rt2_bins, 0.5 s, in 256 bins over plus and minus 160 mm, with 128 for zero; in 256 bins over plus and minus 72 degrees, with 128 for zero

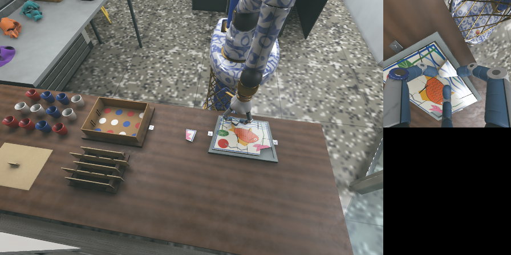R 360 26 49, 0 -1 -100, -43 90 -1, 40, tips 0 -28 133, 25 14 132, -24 14 133. Base. Camera 873 -97 753, -52 -8 -85, -15 99 0

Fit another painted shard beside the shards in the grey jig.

0 130 128 128 129 128 131 180 128 127 128 129 129 128 127 129 129 128 128 128
